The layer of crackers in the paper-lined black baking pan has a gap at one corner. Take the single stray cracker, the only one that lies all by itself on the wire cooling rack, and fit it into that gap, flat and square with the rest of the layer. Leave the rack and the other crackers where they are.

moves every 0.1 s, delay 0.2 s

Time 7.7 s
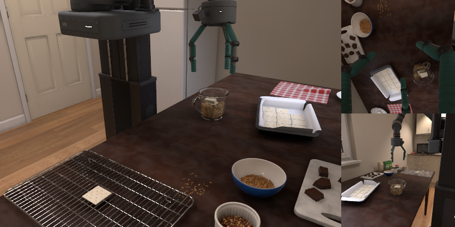C524 R534555460503599484400504506128e499434484

hold
R495501497
R488503492499498499496
R478505483498496498500
R468507475497496497493
R464508473496495496500
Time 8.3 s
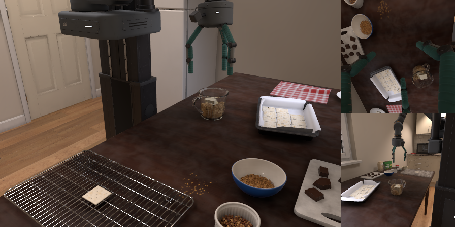C524 R531556458504598483400505504128e498433482

R466508475496495496500
R468507477497495497491
R466508475497496497500
R463508474497496496497
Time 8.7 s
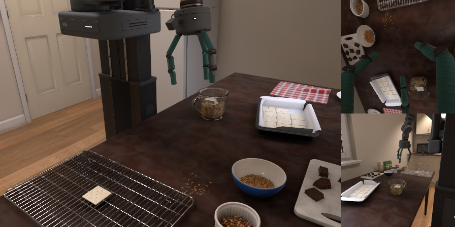C524 R517559446511597479401510496120e489432473

R462508474497495496500e450513482
R462508474497494496500e448514485
R463508473496494496497e447515489
R461508473496494496500
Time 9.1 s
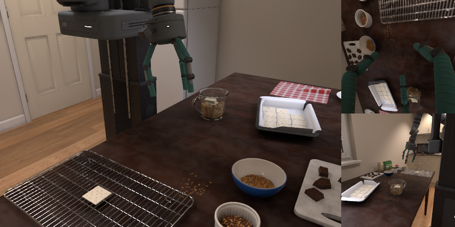C524 R501563435517595475402514488114e470437464

R461508472497494496497
R460508472497495496500
R460509471497495496500
R459510470497495496500
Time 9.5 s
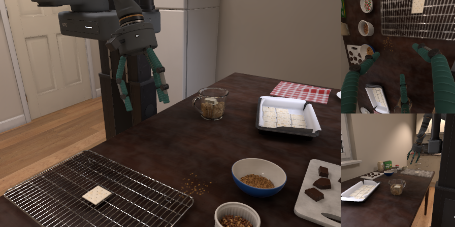C524 R484567423524593472404519478109e447444460

R458510468497495496495
R458511468497495496500
R460513467496495496495
R461516467496494495500
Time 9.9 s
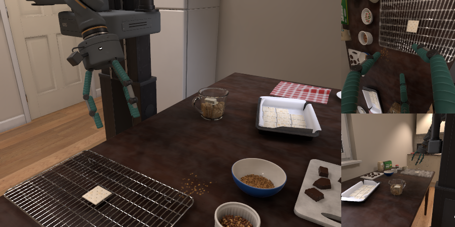C524 R466571409531590470407522470103e425456462

R463519467495494494496
R466524467494493494500
R473527470494493494500
R485525478496496496500
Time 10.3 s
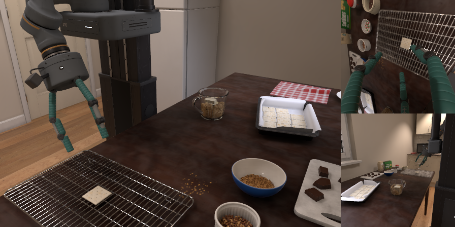C524 R450579396539586468412526461096e409473461

R496521487
R502515493
R503510495
R501505497
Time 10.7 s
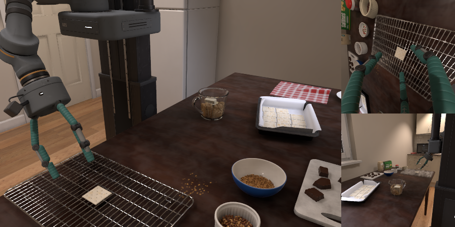C524 R445590388545583468415528455096e401489457

R501503498
hold
hold
R500500500
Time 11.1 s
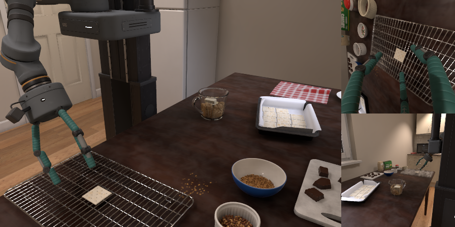C524 R446592387545583467415528455096e402492456

hold
R502502500500499500489
R508508498
R513515497500499500476
R514520497500499500500
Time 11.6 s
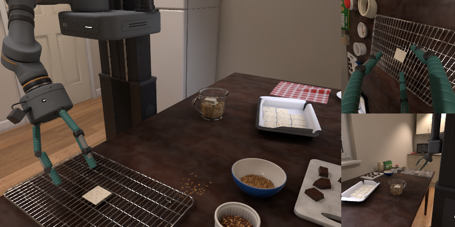C524 R447593387545583467415528454095e402493456

R513520497500499500500
R508516498e504518499
R504511499
R501506500
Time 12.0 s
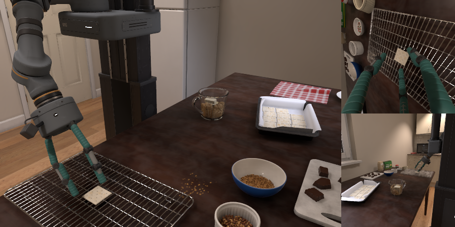C524 R452601386546583468416528453072e405499453

R500504500
hold
hold
R500501500500500500490
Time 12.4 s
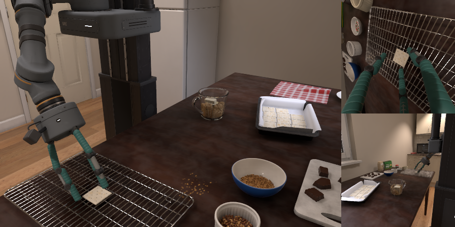C524 R453603386546583468416528453072e406503453

hold
R500501500500500500491
hold
R501501500500500500492
hold
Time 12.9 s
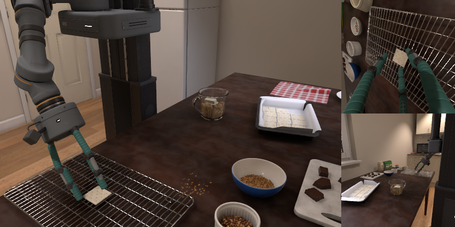C524 R453603386546583468416528453062e406503453

hold
hold
hold
hold
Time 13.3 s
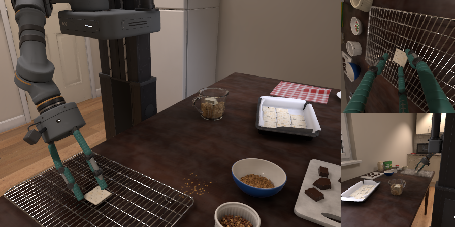C524 R453603386546583468416528453059e406503453

R500498500
R500490500500500500496
R500479499
R500466500
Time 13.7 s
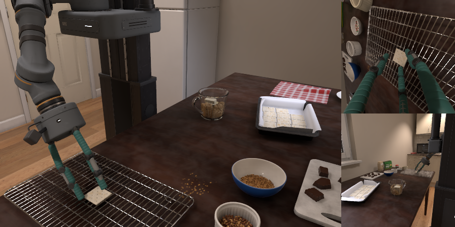C524 R453603386546583468416528453057e406503453

R500457500
R500453500
R500456500
R500466500
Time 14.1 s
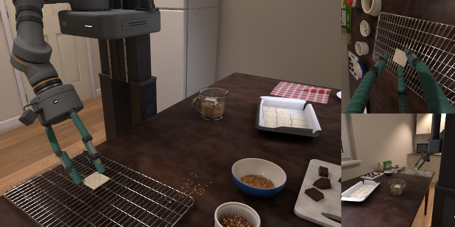C524 R453590386546583467416528454057e406491454

R500476500e499483502
R500485500
R500490500
R500496500
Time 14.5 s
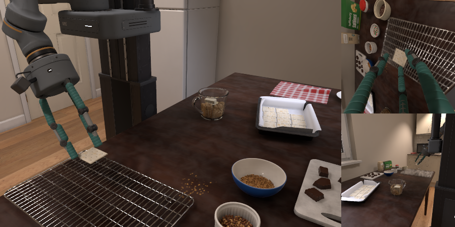C524 R453575386545583468416528453057e405478455

hold
hold
B499500501
B494500507
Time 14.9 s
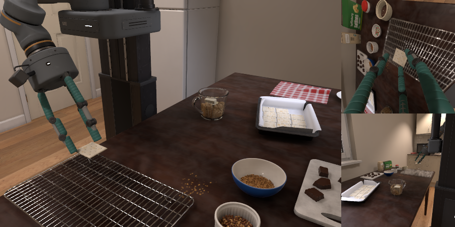C524 R453572386546583468416528453057e405476456

B485500517
B474500528
B464500538
B456501547
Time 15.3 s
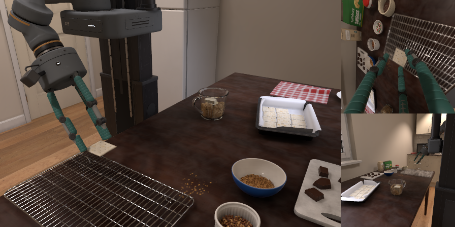C524 R460572389547583470418529451057e409476457

B449504555
B443506562
B438509566
R500499502499500500500 B435513569
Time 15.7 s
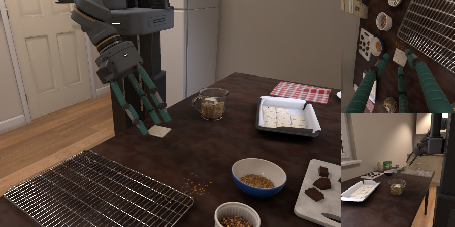C524 R494572411551583477426528439057e431476469

R500499501 B434516570
B436520570
B440523568
B444524565
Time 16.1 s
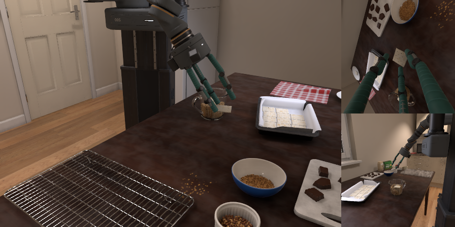C524 R540572449554583488441528424057e465476492

B450524559
B458523552
B466521543
B474518534
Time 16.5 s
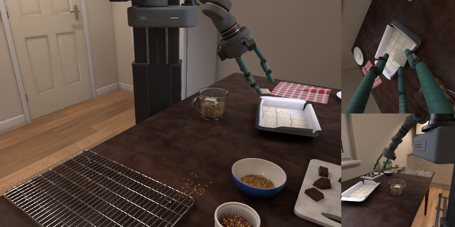C524 R579572487555583498456527415057e497476516

B482513524
B490507513
hold
hold
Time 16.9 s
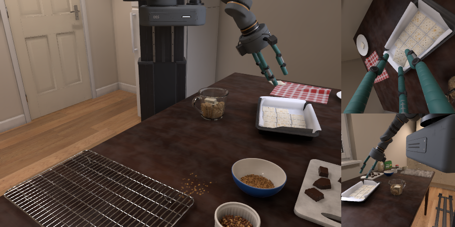C524 R597572507555583503464527411057e515476530

hold
hold
hold
hold
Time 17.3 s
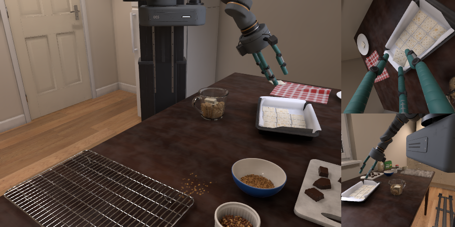C524 R596572506556583504464528411057e515476531

hold
hold
R507501502500503500500
R516503504500506500500
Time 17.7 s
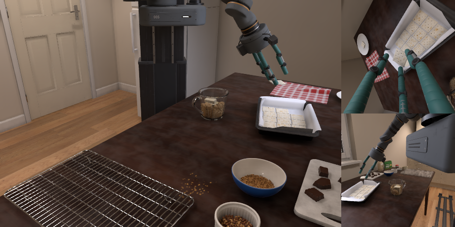C524 R597572506556583504464528411057e516476531

R526507506500509500500
R533510507500513500500
R536516507499515500500
R535521507499515500500
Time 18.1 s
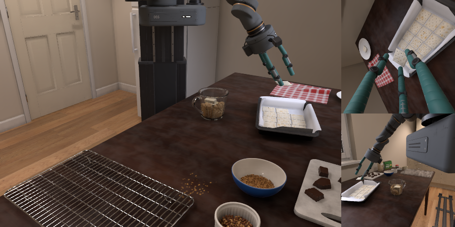C524 R605574508556583498455529415057e521476532

R530527507499512500500
R524530506499508500500
R516527504499505500500
R509520502500504500500
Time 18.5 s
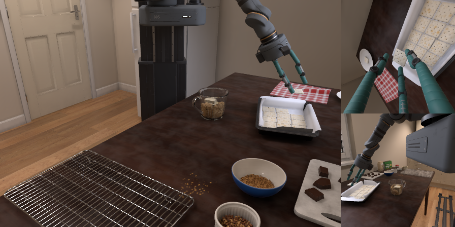C524 R619584512554583488440528425057e537480535

R505513501
R503509500
R502506500499501500500
R501503500
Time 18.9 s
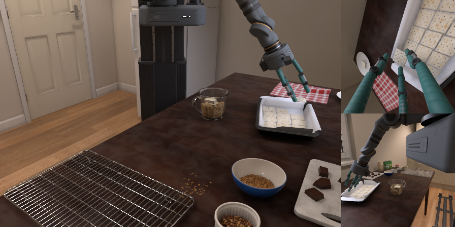C524 R623592513554583485436528428057e544487536

hold
hold
R500500500
hold
R500502500
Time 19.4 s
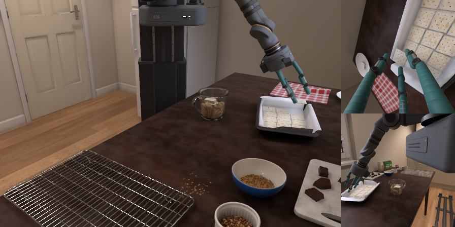C524 R623593513553583484436528428057e545488537

R501509502500501500500
R501518504
R502524505500501499500
R501525504500501499500
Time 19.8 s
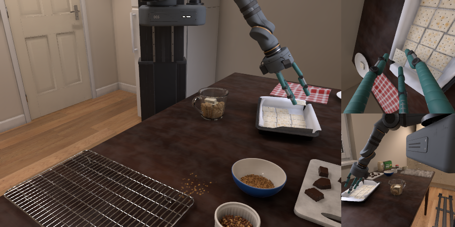C524 R624596513553583484435528429057e546490537

R500520503
R500513501
R501508500
R501504500
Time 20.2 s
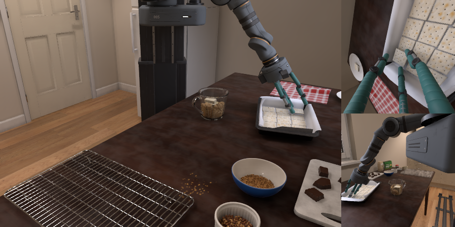C524 R624606515554583483435528430057e546500538

hold
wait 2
R499501501
R499500501501500500510
R499499500501500500507
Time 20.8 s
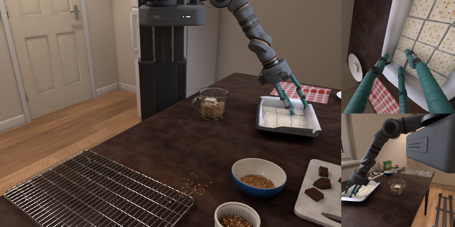C524 R624607515554583483435528430057e546502538

hold
R500500500
R500500500500500500488
R499497497501500500500
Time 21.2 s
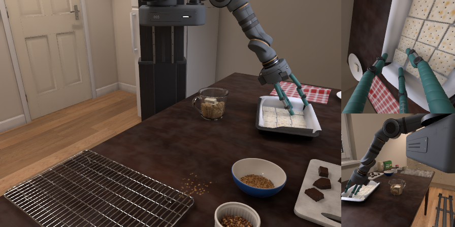C524 R624606515554583484435529430064e546501538

R497493493502500499478
R497494489502500499500
R498497488502500500481
R500500487502500500500
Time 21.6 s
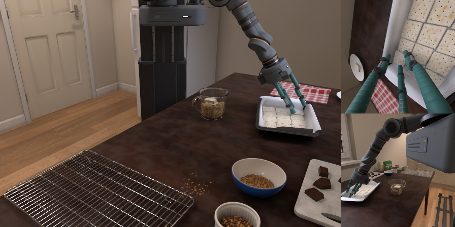C524 R623605513554583485435530430041e544501537

R500502486503500499477
R499504486503500499500
R498506486502500499500
R500504492501500499500
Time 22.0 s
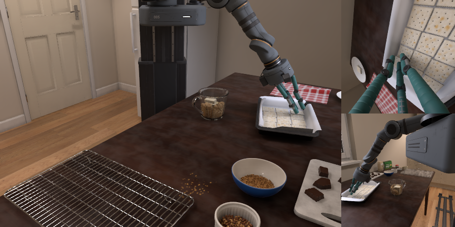C524 R623605507555583488435533432015e543502532

hold
hold
R500500500500500500496
hold
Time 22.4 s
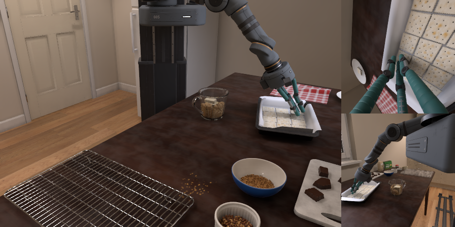C524 R623606505555583490435535432012e542505530

hold
hold
R500500500
R499504499
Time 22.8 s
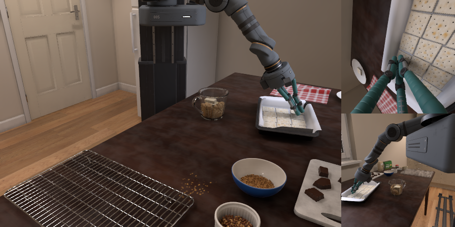C524 R623606504555583490435535432006e542505530

R499508498
R499507499
R499504500500500500506
R500501500
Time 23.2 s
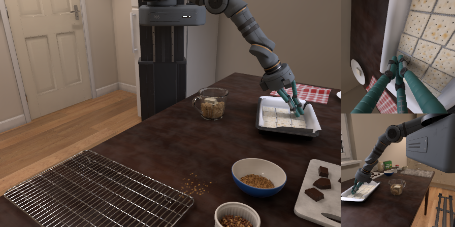C524 R623609504555583490435535432006e542507529

R501500501499500500511
R502500501498500501500
R502500502498500501509
R502500502
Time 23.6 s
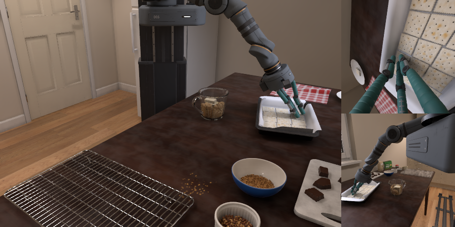C524 R623608504555582489436534432017e542507530

R501500502499500500510
R501500502
R502500502499500501500
R501500501
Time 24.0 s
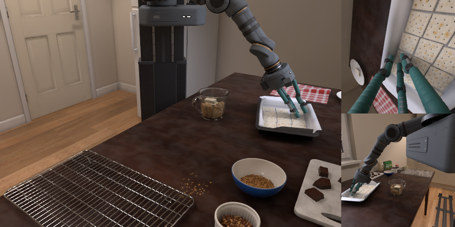C524 R623608505555582487435532431030e543506531

R501500500
hold
hold
hold
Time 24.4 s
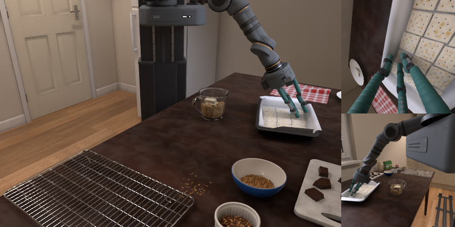C524 R624608505554583486435531431031e544505531

hold
hold
hold
hold
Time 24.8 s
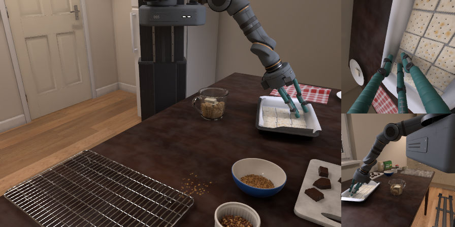C524 R624608505554583486435531431031e545505531

hold
hold
hold
hold
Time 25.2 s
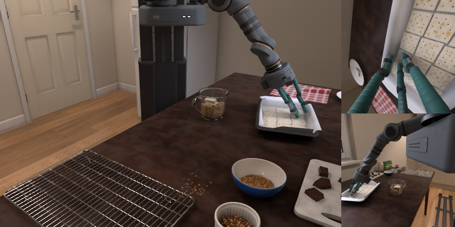C524 R624608505554583486435531431031e545505531

R501498502
R502496506498500500500
R503496510496500501500
R504498514495500502500
R505500514495500502500
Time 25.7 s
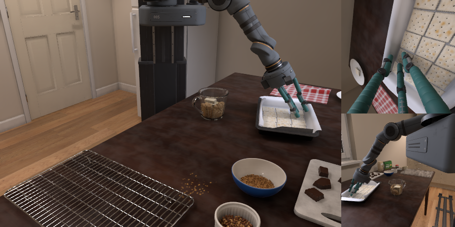C524 R624607506554583485435531430031e545504532

R503503510495500502500
R502504505
R501504502
R498503500
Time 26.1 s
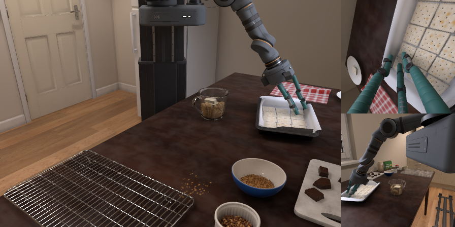C524 R626607512552583479434524428031e550501537

R496503500
R495502499
R495502499
R497501500
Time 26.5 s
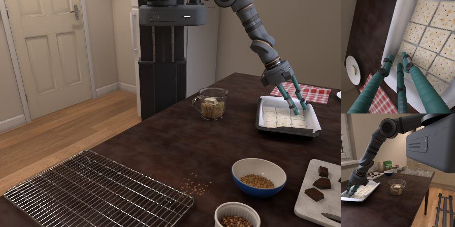C524 R625607512552582479434523428031e550501538

hold
R500500500
hold
hold
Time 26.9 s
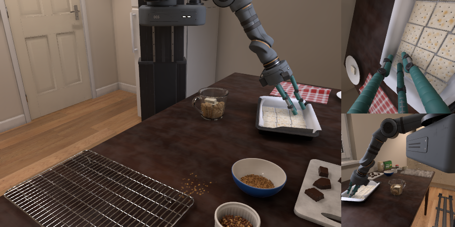C524 R624607512552583479434523428031e549501538

hold
hold
R500492500
R499481500500500500514
R494469500
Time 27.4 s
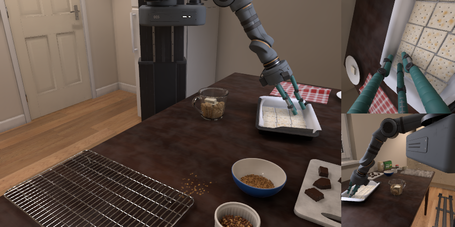C524 R624607512552583479434523428031e549501538

R487462500500500500540
R480458501502500500540
R475458501503500500540
R474462501503500499540
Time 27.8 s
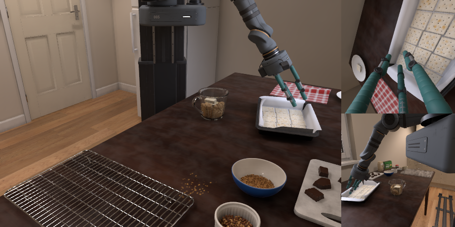C524 R622595512552582479434523428047e545489538

R477467501503500499540
R483475501503500500540
R489483501502500501540
R493490501502500501537
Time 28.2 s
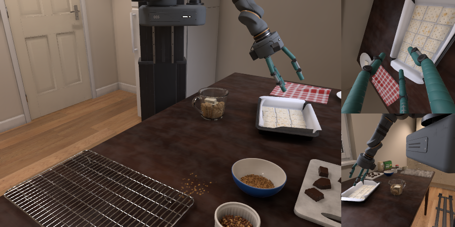C524 R611579512554582481434527429082e533475540

R496494500
R498497500
hold
hold
